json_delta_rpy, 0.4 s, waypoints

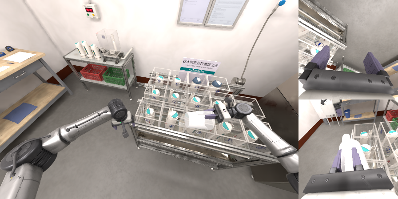R 464 -407 1114, 23 93 -29, 97 -24 0, 22. L 513 82 1071, 0 0 -100, 0 100 0, 94. Base. Head -11 52. Camera 234 -14 1635, 61 -12 -78, -19 -98 0

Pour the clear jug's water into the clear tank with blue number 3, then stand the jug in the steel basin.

{"right": {"position": {"x": 12.9, "y": 44.0, "z": 6.0}, "rotation": {"roll": -16.3, "pitch": 4.1, "yaw": -0.6}, "grip": 0.00}, "left": {"position": {"x": 0.3, "y": -0.1, "z": 0.2}}, "base": {"forward": 0.1, "left": 0.4, "turn_left": 0.0}}
